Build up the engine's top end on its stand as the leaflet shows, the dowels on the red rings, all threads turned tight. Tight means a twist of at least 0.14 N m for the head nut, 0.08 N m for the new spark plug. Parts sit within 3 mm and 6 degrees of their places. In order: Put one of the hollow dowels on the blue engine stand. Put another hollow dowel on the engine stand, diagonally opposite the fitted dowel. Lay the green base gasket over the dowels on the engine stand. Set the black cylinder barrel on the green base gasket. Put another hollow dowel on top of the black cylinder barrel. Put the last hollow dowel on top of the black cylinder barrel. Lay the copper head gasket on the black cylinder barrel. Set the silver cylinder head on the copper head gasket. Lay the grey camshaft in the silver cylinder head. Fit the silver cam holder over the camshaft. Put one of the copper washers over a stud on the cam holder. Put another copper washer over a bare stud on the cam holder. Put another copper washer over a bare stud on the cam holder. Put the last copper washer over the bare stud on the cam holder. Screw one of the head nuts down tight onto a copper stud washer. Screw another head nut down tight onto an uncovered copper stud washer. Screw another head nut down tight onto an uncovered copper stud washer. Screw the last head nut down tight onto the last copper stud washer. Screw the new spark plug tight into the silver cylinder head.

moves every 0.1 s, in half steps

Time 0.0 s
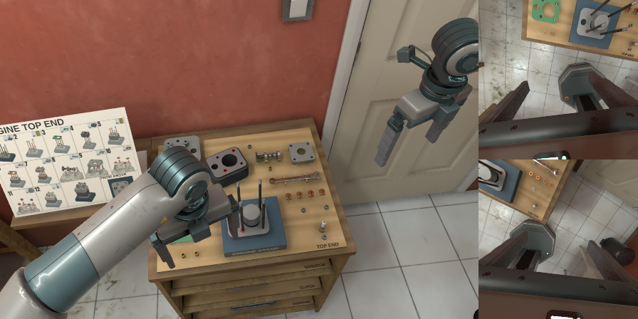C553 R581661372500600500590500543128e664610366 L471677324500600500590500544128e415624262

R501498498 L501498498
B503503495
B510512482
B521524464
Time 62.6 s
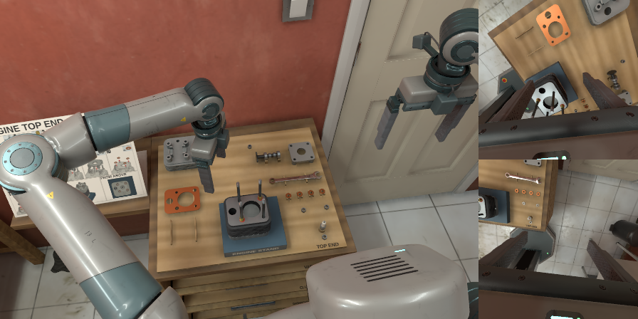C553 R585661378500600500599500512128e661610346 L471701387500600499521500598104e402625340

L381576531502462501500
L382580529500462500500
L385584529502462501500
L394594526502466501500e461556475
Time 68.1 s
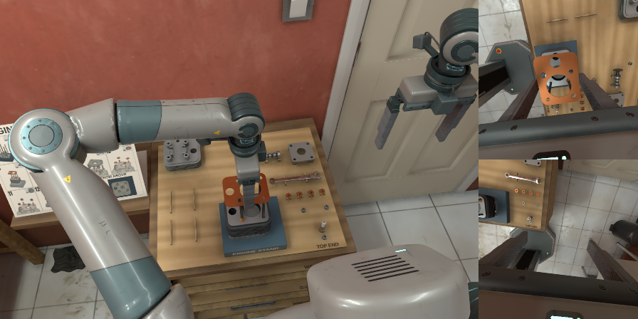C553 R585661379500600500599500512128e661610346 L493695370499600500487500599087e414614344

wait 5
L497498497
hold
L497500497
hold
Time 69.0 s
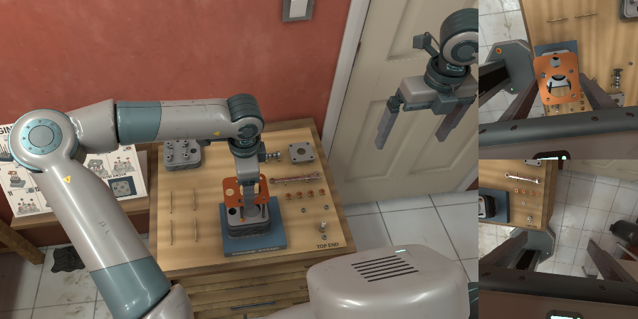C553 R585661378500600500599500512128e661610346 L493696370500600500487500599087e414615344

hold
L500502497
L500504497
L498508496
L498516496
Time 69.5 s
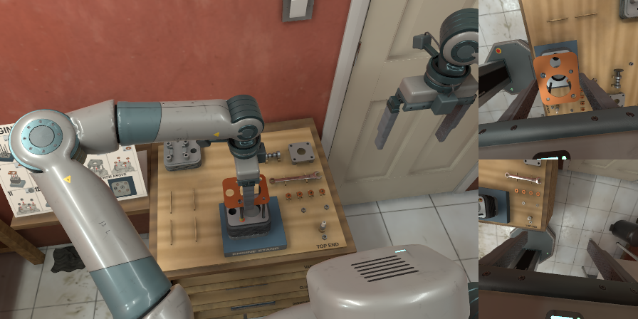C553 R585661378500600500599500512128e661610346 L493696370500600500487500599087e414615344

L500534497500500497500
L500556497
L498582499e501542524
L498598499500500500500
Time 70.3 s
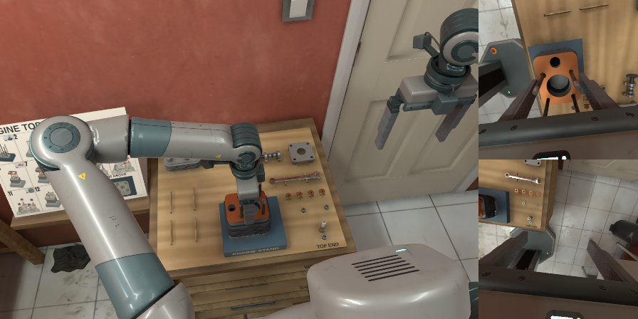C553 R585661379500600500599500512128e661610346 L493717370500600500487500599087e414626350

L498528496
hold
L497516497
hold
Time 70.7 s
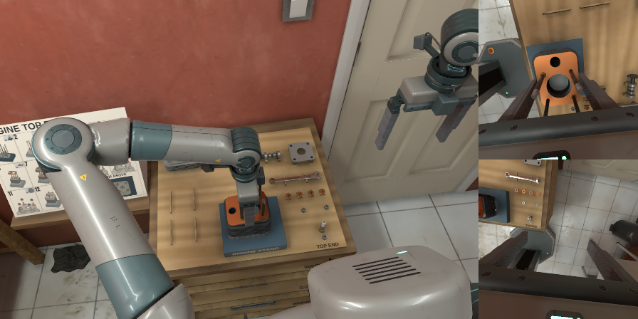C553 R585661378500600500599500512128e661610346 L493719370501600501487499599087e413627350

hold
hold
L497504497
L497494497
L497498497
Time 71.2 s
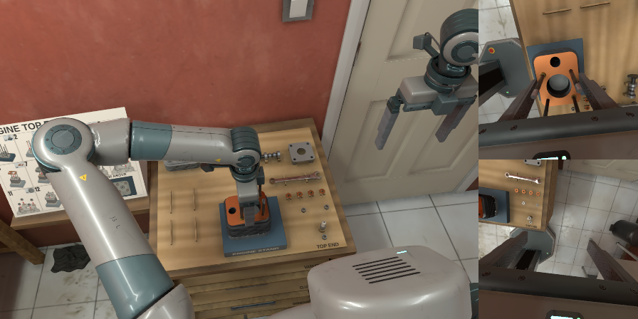C553 R585662378500600500599500512128e661610346 L493719370501600500487500599087e413627350

L497504497
L497510497
L497514497
L497516497
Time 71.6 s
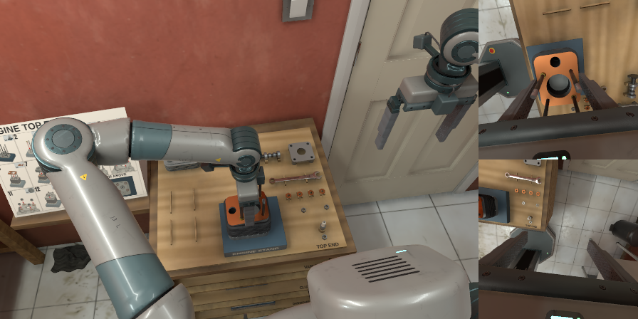C553 R585661378500600500599500512128e661610346 L493719370501600500487500599087e413628350

hold
hold
hold
L497504497
L497494497e504492498
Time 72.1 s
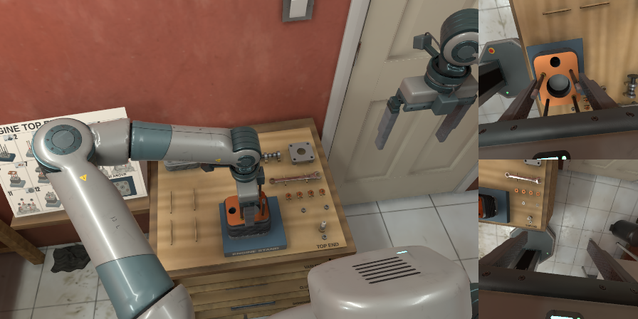C553 R585661378500600500599500512128e661610346 L493719370501600500487500599087e413628350

L497498497
L497504497
L497510497
L497514497
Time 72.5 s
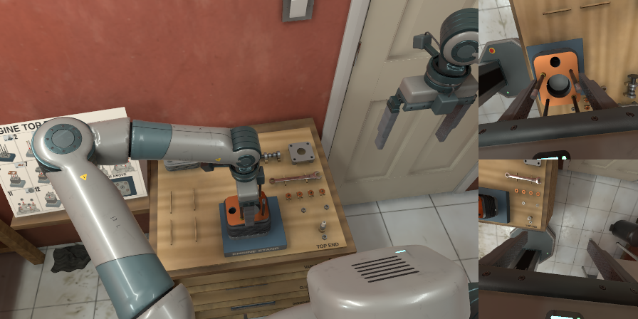C553 R585661378500600500599500512128e661610346 L493719370501600500487500599087e414627350

L497516497
hold
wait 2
L497508497
L497500497497500503500
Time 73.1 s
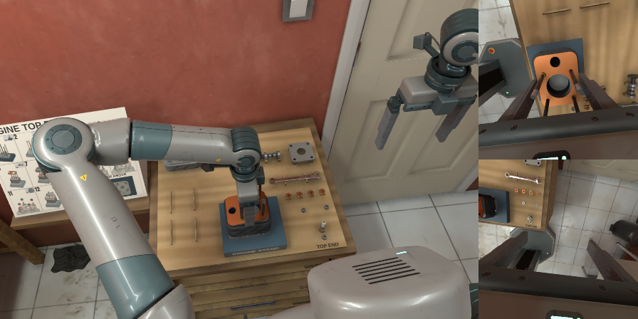C553 R585661378500600500599500512128e661611346 L493719370501600500487500599087e414627350

L497494497497500510500
L498490499496500517500
L498490499496500517500
hold
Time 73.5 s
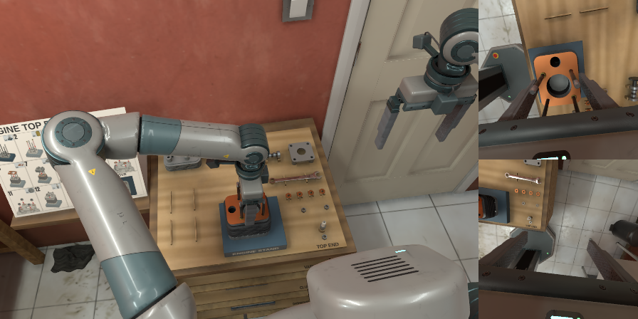C553 R585661379500600500599500512128e661610346 L493718370494600498487501599087e418625352

hold
hold
hold
hold
L500502497500500503500
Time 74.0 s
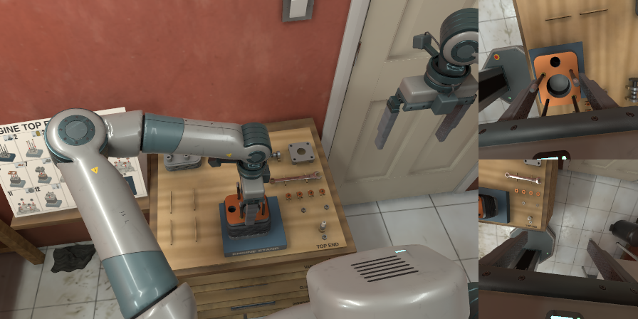C553 R585661378500600500599500512128e661610346 L493717370493600498487501599087e419624353

L498508496501500506500
L497516497501500508500
L497520497499500507500
L497516497499500507500
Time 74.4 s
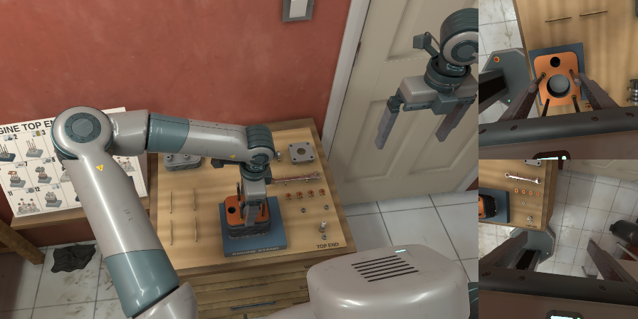C553 R585661379500600500599500512128e661610346 L493719370489599498487501599087e422625354

hold
hold
hold
hold
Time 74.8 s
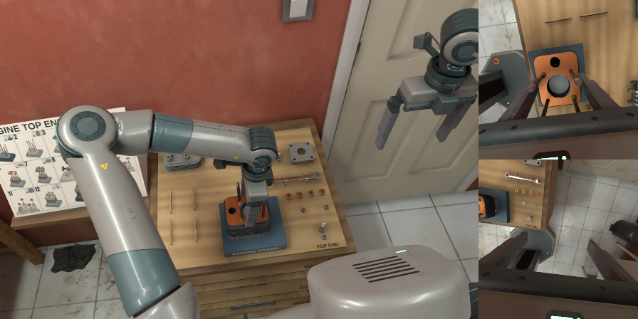C553 R585661378500600500599500512128e661610346 L493720370487599498487500599087e423625355

L497504497498500499513
hold
hold
L500498497
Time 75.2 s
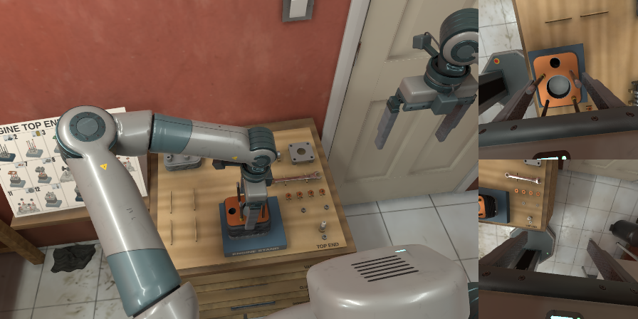C553 R585662379500600500599500512128e661611346 L493721370488599498487501599100e423625355

hold
hold
L500484497
L498462499e503474490
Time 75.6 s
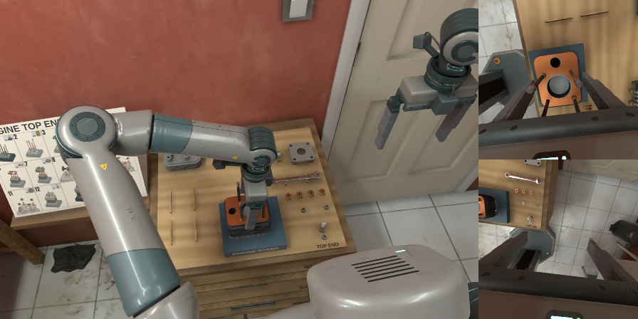C553 R585661378500600500599500512128e661610346 L493720370488599498487501599100e423625355

L498426499
L497390500500498500500
L489368509500484500528
L475364526500460500500
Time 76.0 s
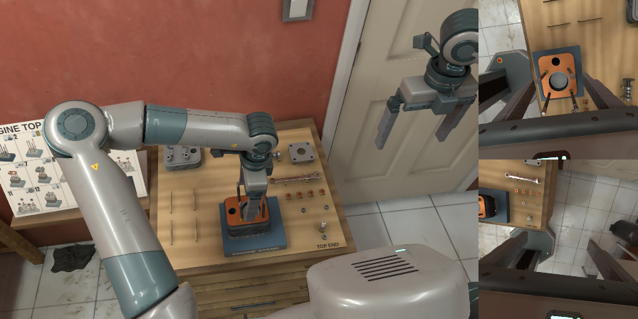C553 R585661378500600500599500512128e661610346 L493707370488599497486501599112e422617351

L457386548501432498500e474450453
L441422568501404496500e471468460
L431460583503386497500
L423494592504376495500
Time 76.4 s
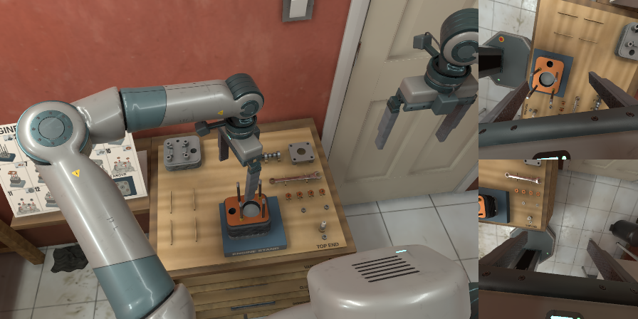C553 R585661378500600500599500512128e661610346 L485692379492599493446501584128e417611344

L422520596505372497500
L421538598507370498500e478522498
L421552598506370499500e486524504
L421564598507370501500
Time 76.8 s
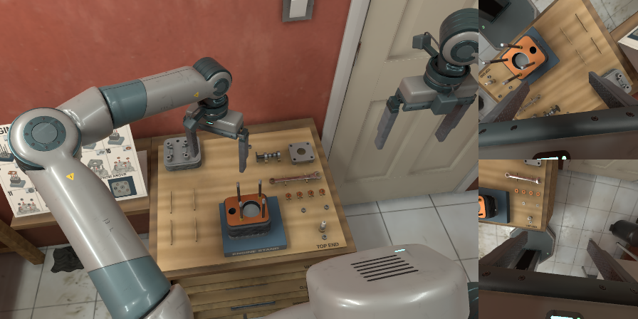C553 R585661379500600500599500512128e661610346 L474697394499600491405501530128e413614343

L419574600506370502500
L418582601507370504500
L418586601507370504500e496562530
L418588601506370505500e500568534
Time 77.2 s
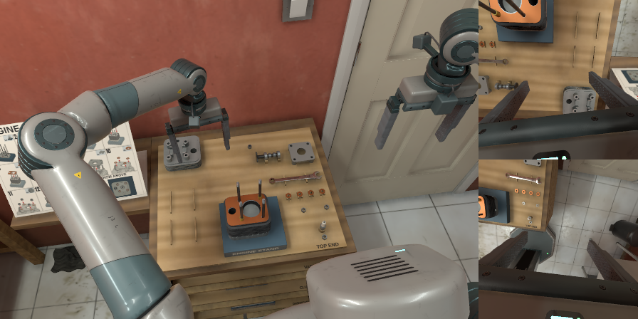C553 R585661379500600500599500512128e661610346 L461708410503600494407500462128e412620346

L417588600506370505500e501582540
L417588600505370507500e511584543
L418588598505372507500
L422586596505374507500e529590550
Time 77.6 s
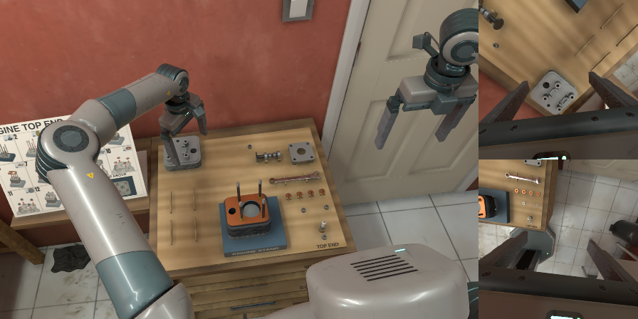C553 R585661378500600500599500512128e661610346 L448722425503600498453499412128e413632351

L431576586505388507500e533586548
L444562568503408505500
L462544546502436504500
L478524526
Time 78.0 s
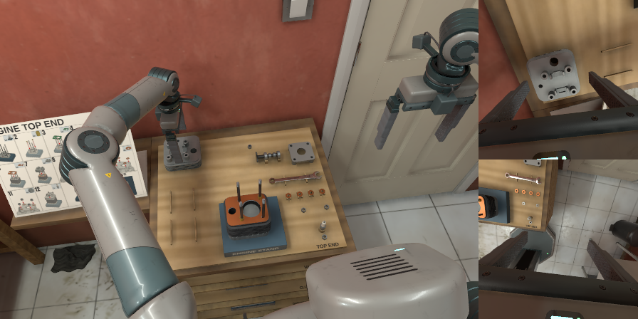C553 R585661379500600500599500512128e661610346 L439732437501600499505499400128e417642357

hold
L497502503502494501500
hold
hold
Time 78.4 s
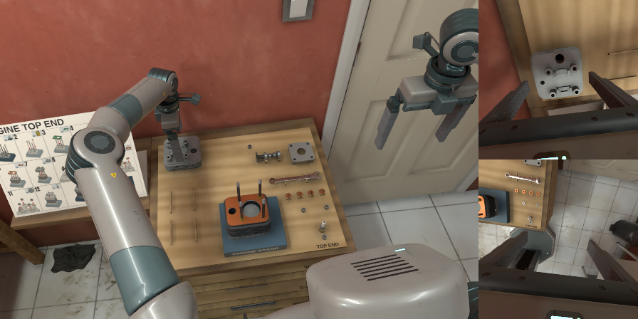C553 R585661378500600500599500512128e661610346 L437734439500600500512500401128e418644358

hold
L500518497
L501538498
L503562497
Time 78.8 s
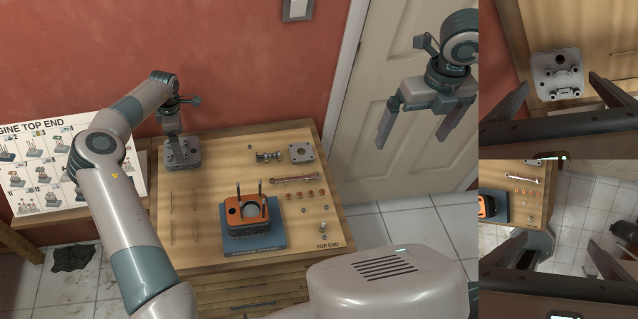C553 R585661378500600500599500512128e661610346 L438737439500600500512500401128e418645359

L503574497
L503568497
L501554498
L501530498
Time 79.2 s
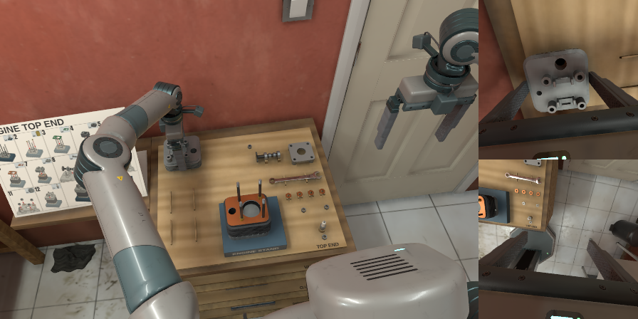C553 R585661379500600500599500512128e661610346 L438747439500600500512500401128e419651360

hold
hold
L500500497502500501460
L500500497502500501460
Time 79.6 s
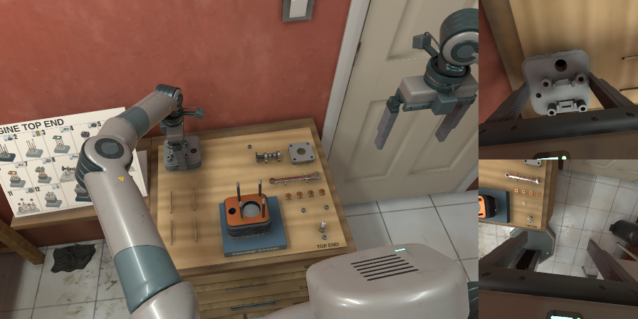C553 R585661378500600500599500512128e661610346 L438749439500600500512500401115e419652360

L500498497502500501460
L498498499502500501490
L498498499500500500490
L498498499502500501490
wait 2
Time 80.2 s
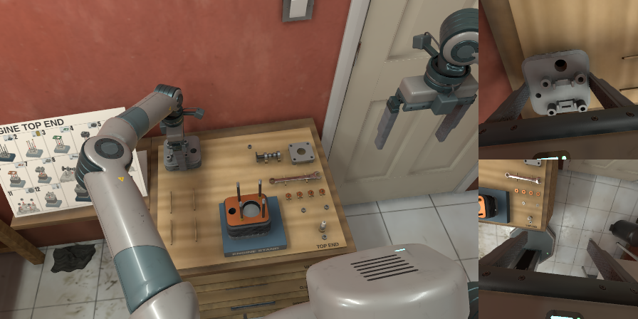C553 R585661378500600500599500512128e661610346 L438749439500600500512500401116e419652360

hold
hold
hold
L502476494500504500500
L507452488500512500500
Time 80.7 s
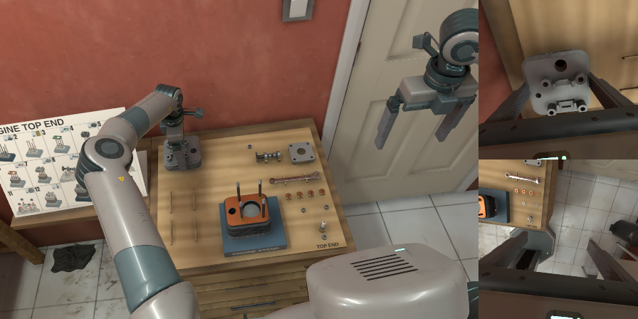C553 R585661379500600500599500512128e661610346 L438749439499600500512500401116e419652360

L520420470501534498500
L537392450503558500500
L551374433501578498500
L557370422500590500500e468420460
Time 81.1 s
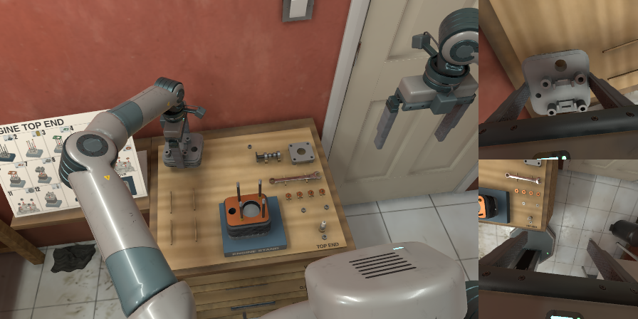C553 R585661379500600500599500512128e662610346 L442736433500600501488501401116e414643356

L560370419500596500500e475420461
L560374419500598500500
L561374418500600500500
L562374416500600500500
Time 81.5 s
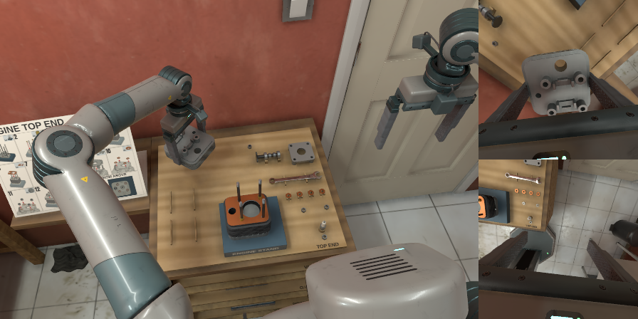C553 R585661379500600500599500512128e661610346 L451718422500600501440501420116e409631349

L565378413500604500500
L566384412498608499500
L571396406497614500500e495458475
L574410403499618502500e497464479
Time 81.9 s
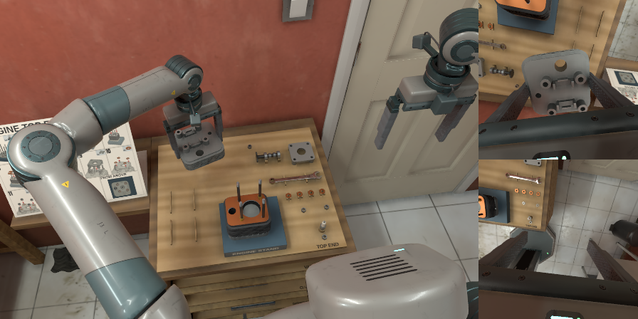C553 R585661378500600500599500512128e661610346 L461701409500600501407500464116e407623343

L576426399500622500500e498472483
L576442397500624500500e499480489
L577458395498626499500e503490497
L577472395498626499500e507496504
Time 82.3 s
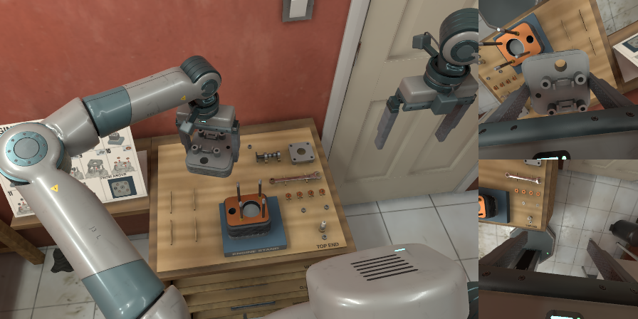C553 R585661378500600500599500512128e661610346 L473692394500600501404500528116e406619340

L577482395498628499500e511500509
L577488395498626499500e516504516
L576492397498626499500e522504521
L574494403500618500500e526506525
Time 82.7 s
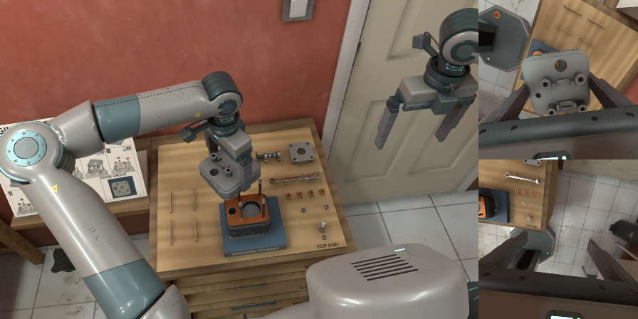C553 R585661379500600500599500512128e661610346 L483690380500600501436500577116e408619341

L561504418500598500500e525510526
L546512439498572499500e521516525
L526512462498544499500e514512517
Le505510509
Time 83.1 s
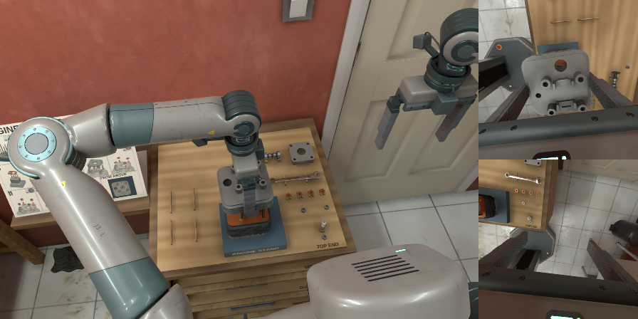C553 R585661378500600500599500512128e661610346 L492692368500600501482500598116e411620345

hold
hold
L500494497500500500500
hold
hold
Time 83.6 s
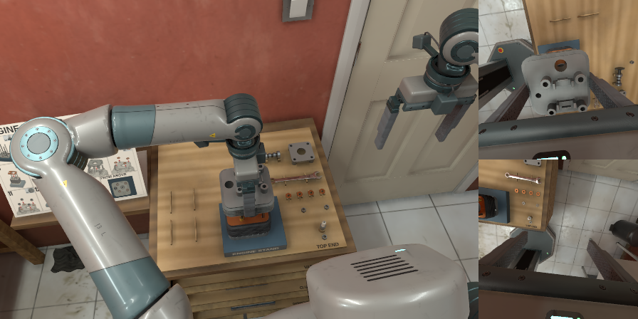C553 R585661379500600500599500512128e661610346 L493693367500600500488500599116e411621345

hold
L500496497
L498498499
L498502499
L498510499
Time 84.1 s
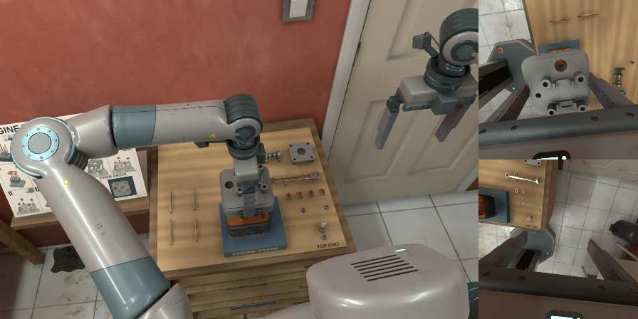C553 R585661379500600500599500512128e661610346 L493694367500600500488500599116e411621345

L500526497
L500548497
L500572497e502540520
L500590497e504550524
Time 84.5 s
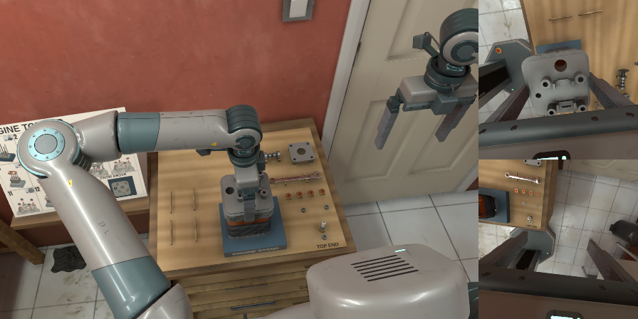C553 R585661379500600500599500512128e661610346 L493702367500600500488500599116e411625347

L500588497e506550524
L500576497500500500500e506544521
L500556497e506532515
L500540497
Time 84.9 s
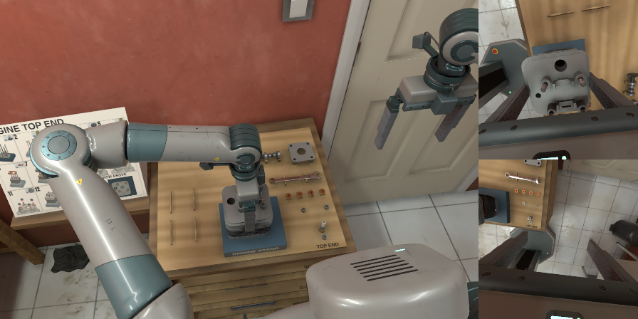C553 R585661379500600500599500512128e661610346 L493715367500600500488500599116e411632350

L500522497
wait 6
L501492496
hold
hold
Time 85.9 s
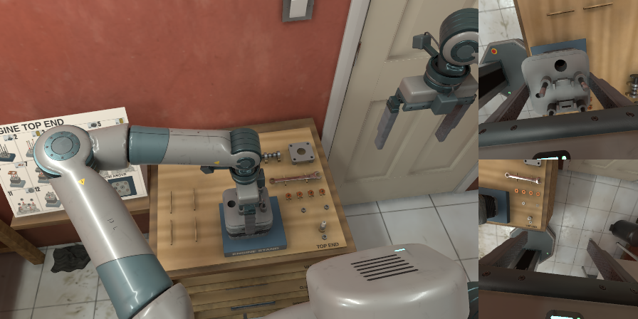C553 R585661379500600500599500512128e661610346 L493717367500600500488500599116e411633351

hold
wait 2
L501498498500500500512
hold
L500500497
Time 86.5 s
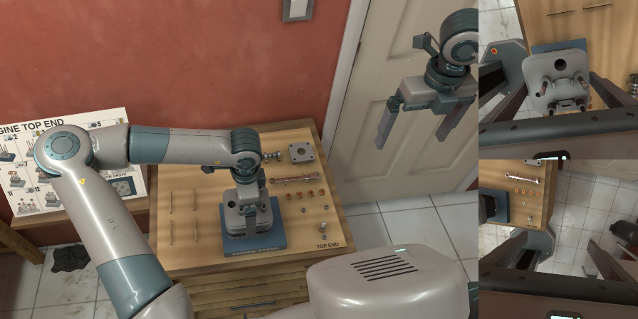C553 R585661378500600500599500512128e661610346 L493717367500600500488500599128e412633351

hold
hold
hold
L500486497
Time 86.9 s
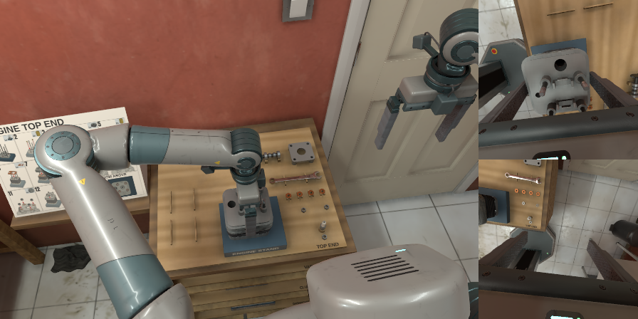C553 R585662379500600500599500512128e661610346 L493717367500600500488500599128e412634351

L500466497
L500434500
L500402503
L504384517e510436479
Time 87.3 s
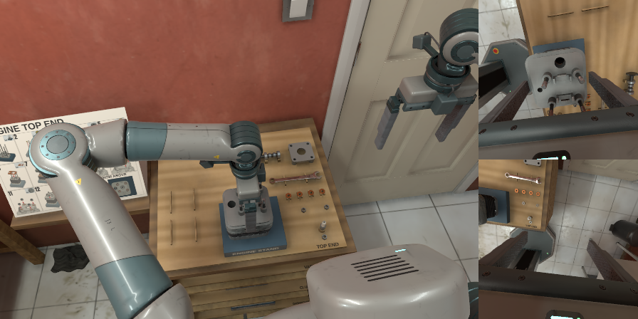C553 R585661379500600500599500512128e661610346 L493710367500600500488500599128e411630350

L512380539
L523398569
L533428598
L540464617500500500460
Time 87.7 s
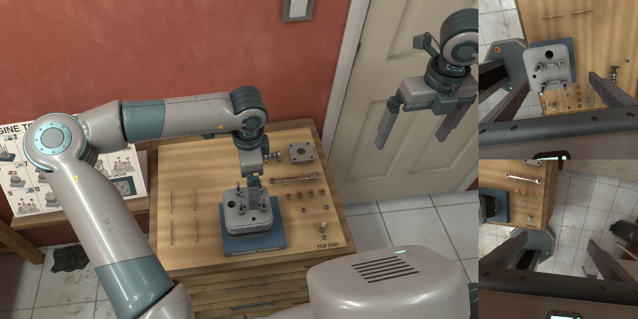C553 R585661378500600500599500512128e661610346 L495695374500600500488500599128e416622349

L543494627500500500460
L541520628502500501460
L541542626502500501460e579534555
L537564617503500500466e576548556
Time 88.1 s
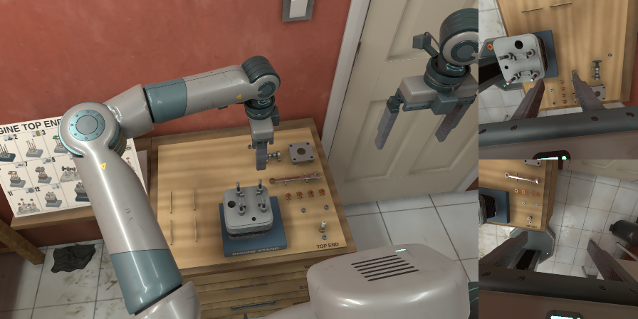C553 R585662379500600500599500512128e661610346 L503694396500600498488502599048e427625357

L535582610e571556552
L532598602
L528608594
L526614587
